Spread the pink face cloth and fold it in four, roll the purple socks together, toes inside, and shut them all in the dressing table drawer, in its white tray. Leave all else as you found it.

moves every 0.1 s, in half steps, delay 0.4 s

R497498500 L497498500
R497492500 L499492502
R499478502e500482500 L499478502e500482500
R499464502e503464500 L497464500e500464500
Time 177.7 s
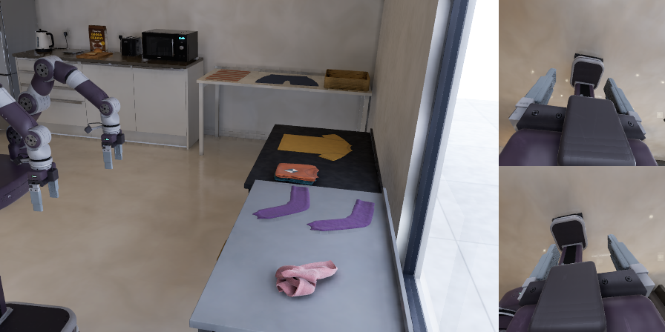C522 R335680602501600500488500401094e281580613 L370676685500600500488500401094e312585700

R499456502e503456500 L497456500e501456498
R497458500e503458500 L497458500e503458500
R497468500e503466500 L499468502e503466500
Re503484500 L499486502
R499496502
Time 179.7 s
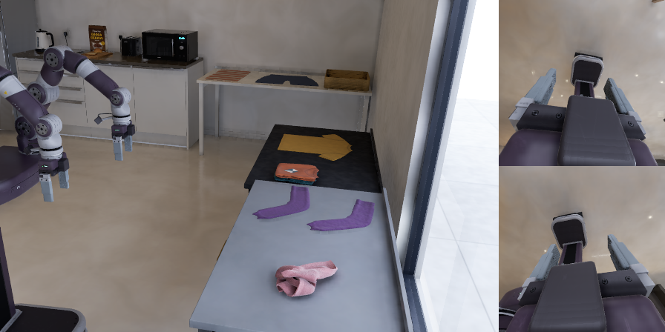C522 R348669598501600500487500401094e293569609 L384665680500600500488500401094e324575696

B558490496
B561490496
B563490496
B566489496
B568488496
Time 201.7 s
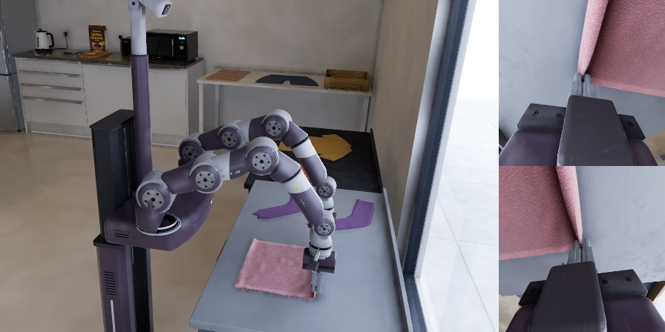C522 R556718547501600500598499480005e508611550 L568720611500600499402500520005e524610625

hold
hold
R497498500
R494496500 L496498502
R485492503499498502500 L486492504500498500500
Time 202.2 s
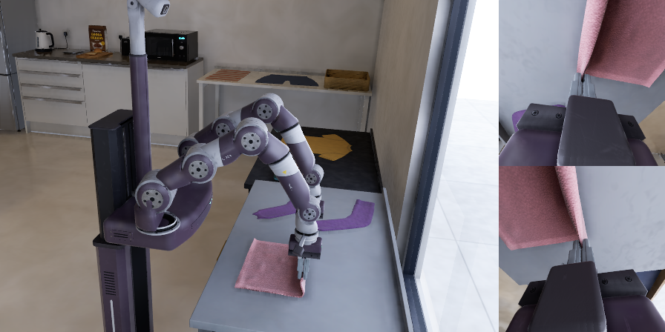C522 R546710548501600500598499480005e502599551 L558711613500600500402500520005e517599626

R471486507 L472486505
R451476511500498500500 L451476511500498500500
R433470514500496500500 L432472516500496500500
R421480517500496500500 L419480518
R415496517 L416496519502498501500
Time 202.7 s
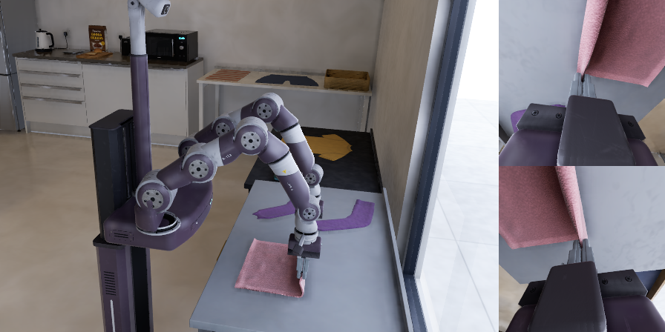C522 R545709549500600500598500481005e501598552 L557711613500600500402500519005e517598626

R418516517 L418518520502498501500
R421534517 L419536518
R423546517 L423548517
R427550515 L432552516
R437550512 L442550514
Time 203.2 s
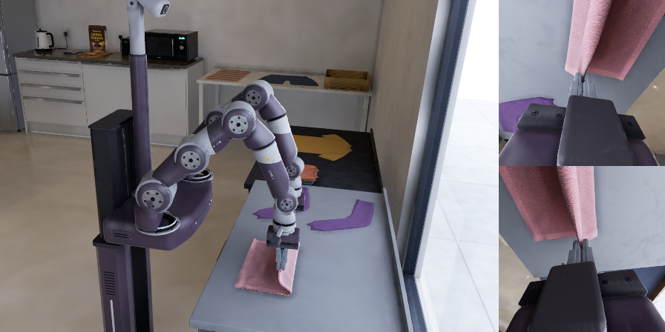C522 R527705552501600500599499484005e492588554 L539706617500600500401500517005e508588628

R450544510 L448544512
R466530506 L464530509
R479516503500500500517 L479518506500500500517
R487506502 L489506504
R492498504 L492498501
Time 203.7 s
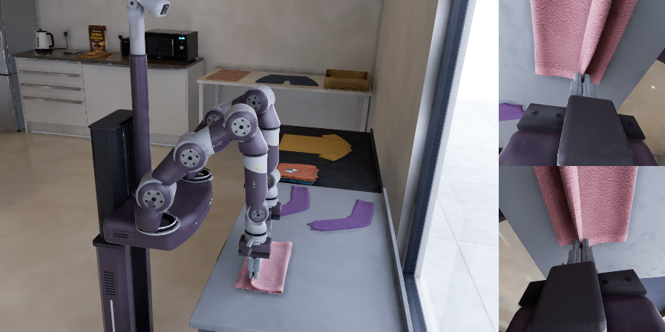C522 R508717556500600500599500484005e495592557 L520719620500600500401500516005e510593624

R489494504 L489494501
R482488503 L483490504
R476472503 L476472506
R475456505500502500504 L473454511500496500513
R482448503500514500500 L482440521500486500500
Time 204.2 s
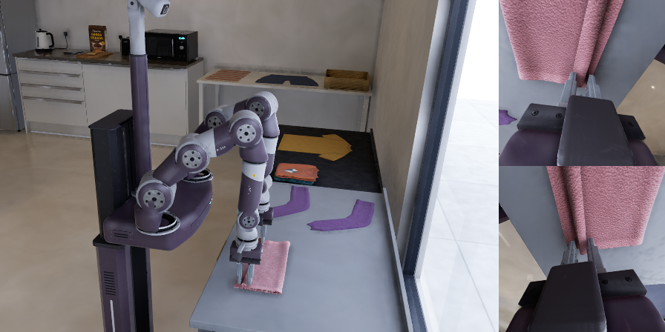C522 R502722558500600500599500483022e498596558 L514724622500600500401500516022e512596622

R492448501500528500503e449456499 L495434537500474500513
R500462500500542500500e453470497 L505440556500460500500e469468537
R503476500499554502503 L512450570500448500511
R505484497499560502500 L514456577500442500500
R505488497499562502503 L514456580502438501511
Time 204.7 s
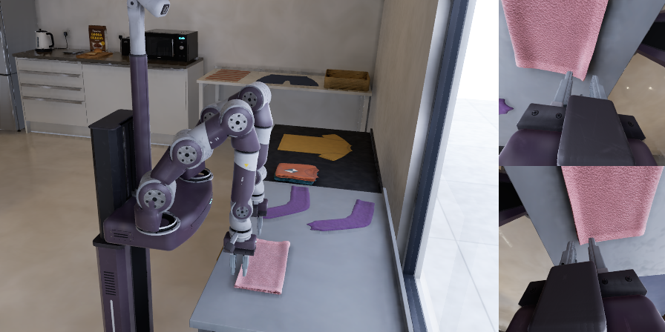C522 R497713558500600500598500479026e490587559 L509714624500600500401500512035e504587626

R504488498500562500500 L513456581502438501500
R503486497498564499504 L513456581500438500510
R503486497498564499500 L513456581500440500500
R504488498500562500503 L513456581502440501511
R505488497500562500500 L514456580504440501500
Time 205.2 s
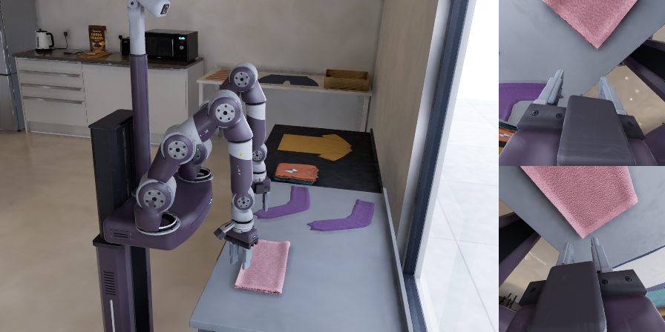C522 R498707558500600500576500435035e483582558 L512701642500600500406500465068e495575644

R504486495500562500500e481496497 L514456580504440501505
R504488495500560500500 L512458578502440501500
R503488497500554500500 L512460573502446501500
R503490497500542500500 L510470556503460500500
R501496498500528500500 L506480536503474500500
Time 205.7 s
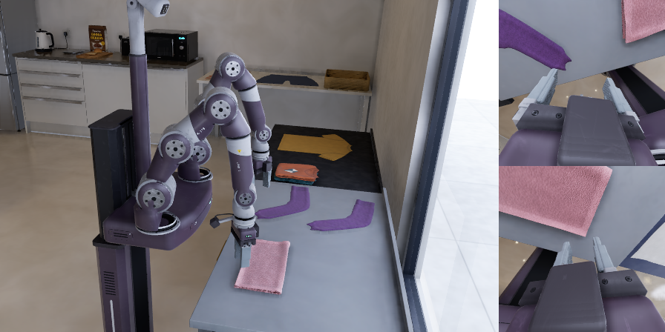C522 R500703557500600500526500403042e480580557 L515689664500600499440499420089e484570655

L503490518502486501500
R498498499 L499496504
R497498497500500500500
L497498500501500498500
hold
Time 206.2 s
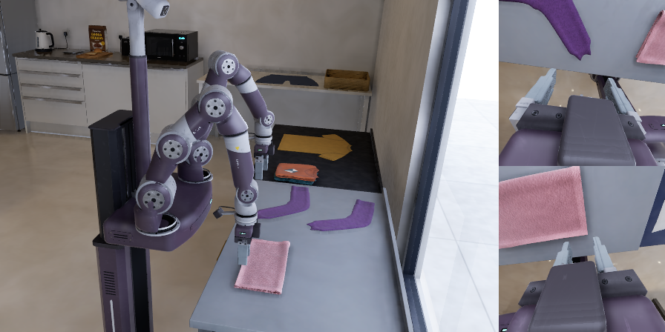C522 R501701557500600500482500402042e478579556 L518681680500600500478500402094e478569660

hold
L498498499
hold
L500498497
hold
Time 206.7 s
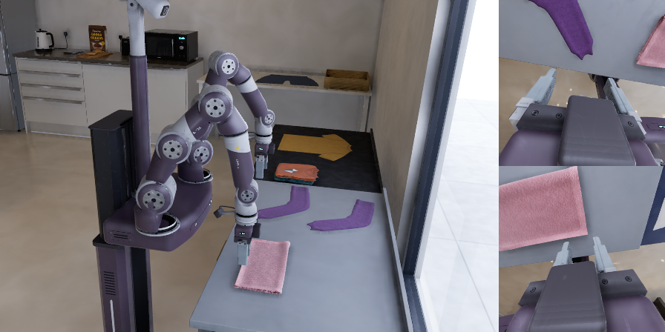C522 R501701557500600500480500402042e477579556 L518680681500600500480500402094e478569660

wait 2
R507510498501500498500
R519524495506500500500
R533544491511500499500
R544560488514498496500
R543566486511498496500
R535564490510500498500
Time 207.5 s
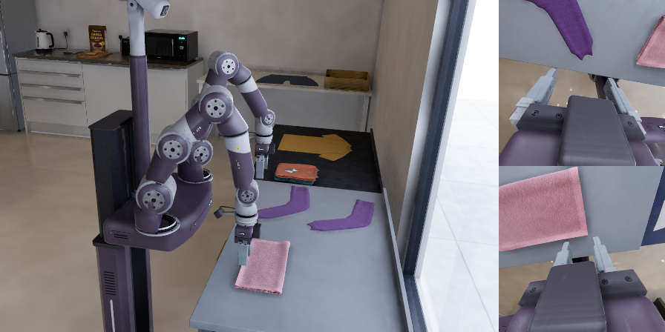C522 R502702557500600501480501402042e479580556 L518680681500600500480500402094e478569660

R519556495505500497500
R507546498503500497500
R500532500
R497520500501500498460
R499510504500500497460
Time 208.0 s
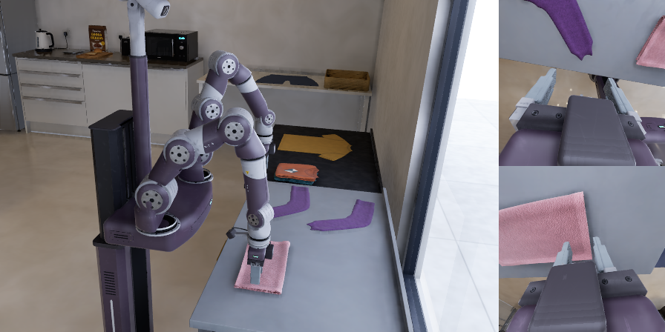C522 R512717554501599511481511402042e492594550 L518680681500600500480500402094e478569660

R501504508498500499490
R499506510499500502495
R499506510500500500495
R499506507500500500495
R499504504
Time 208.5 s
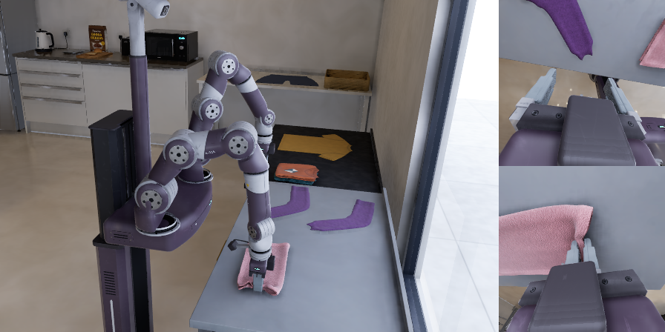C522 R513725555503599512481513403010e494602549 L518680681500600500480500402094e478569660

R501494508
R501480517
R506460534 L498498499
R508444549
R509438557
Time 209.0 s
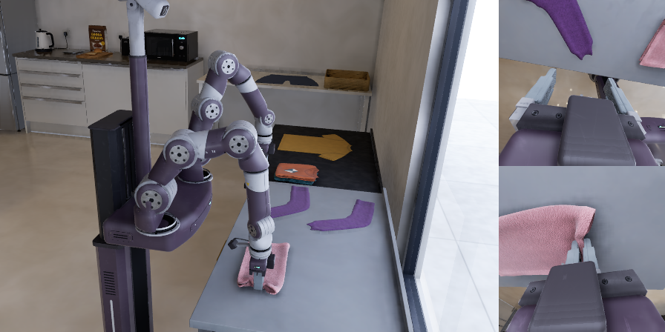C522 R514725556503599512481512402010e495602551 L518680681500600500480500402094e479569660

R509440557
R508454546
R504470529
R501484514
hold
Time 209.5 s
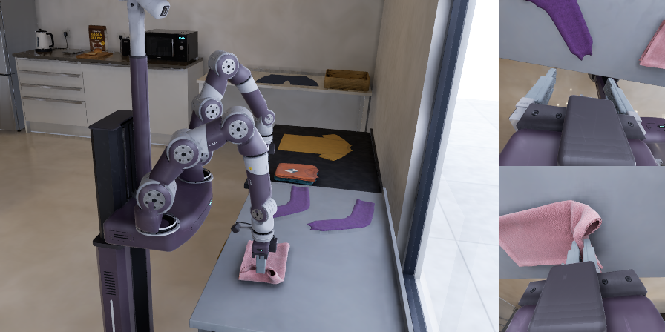C522 R516714566503599511481512402009e492592559 L518680681500600500480500402094e478569660

hold
hold
hold
hold
hold
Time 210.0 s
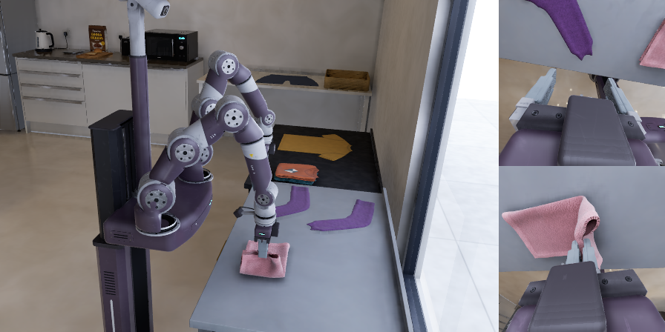C522 R517707574502599512481512403009e488587563 L518680681500600500480500402094e478569660

R501494511497500500500
R504488527493500502500
R508484546487498502500
R511484564482500503500
R512494576479500503500
R514508580482500503500
R515522578485500503500
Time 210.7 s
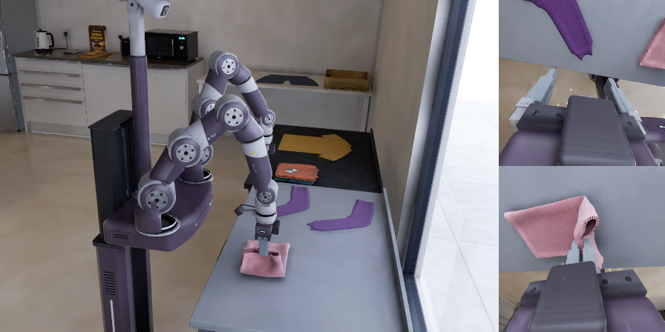C522 R518706576502600510481510402009e488587566 L518680681500600500480500402094e478569660

R512534576486500501500
R512544573489500501500
R510550569490502502500
R509548557494502500500
R508540546497500500500
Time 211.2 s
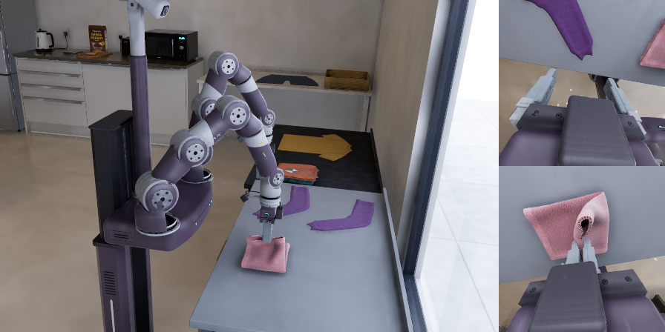C522 R522707597498600492482492402010e488593583 L518680681500600500480500402094e478569660

R504528529
R500516516501500498520
R499504507
R499494502
R497484500
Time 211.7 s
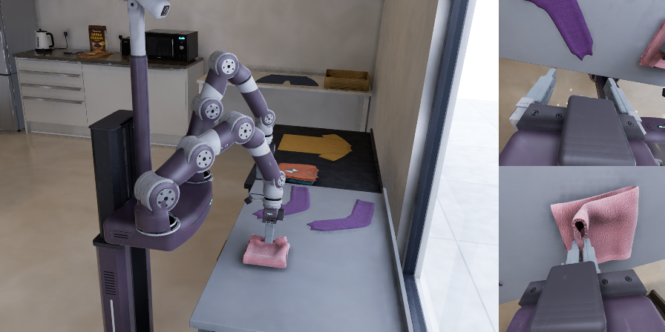C522 R525719614496598482482482403010e492609598 L518680681500600500480500402094e478569660

R497472500503500500500 L498498499500500500496
R500456500504502498500 L502500494500504500500
R500448494505506497503 L512504486500510500494
R500456482505516497500 L529512472500524500500
R500470469505524497500 L546520458500536500494
